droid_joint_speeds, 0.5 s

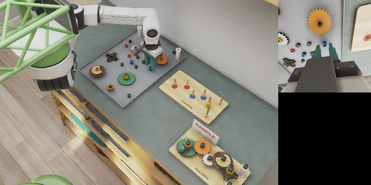R joints -52 79 97 95 -78 -85 -45, 796 11 867, 0 0 -100, 0 -100 0, 29. Torso joints 406. Base. Camera 87 -632 1916, 42 43 -80, 70 -71 -2

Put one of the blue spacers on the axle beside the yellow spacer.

[0.00, -0.07, 0.05, -0.04, 0.07, 0.05, 0.02, 0.69, 0.000, 0.000, 0.000, 0.000]
